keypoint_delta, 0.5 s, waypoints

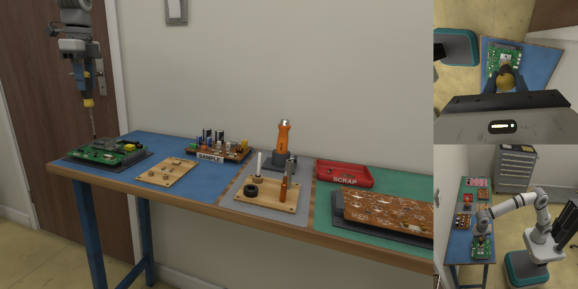R -376 84 727, -1 100 0, 14 0 99, 33. Base. Camera 294, 1 33 94, 100 -2 0

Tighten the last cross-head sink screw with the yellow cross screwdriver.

R499500499548499527457500466 B500500500
